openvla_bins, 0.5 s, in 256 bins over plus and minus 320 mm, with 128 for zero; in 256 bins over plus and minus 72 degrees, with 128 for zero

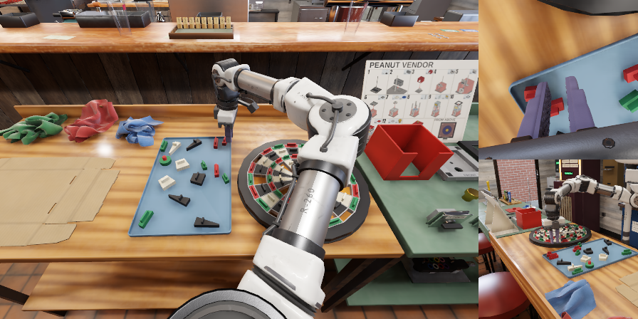R -35 -81 736, 0 72 69, -14 69 -71, 18. Base. Camera 526, 0 -72 -69

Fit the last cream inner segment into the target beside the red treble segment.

71 127 133 128 134 134 41 128 128 128
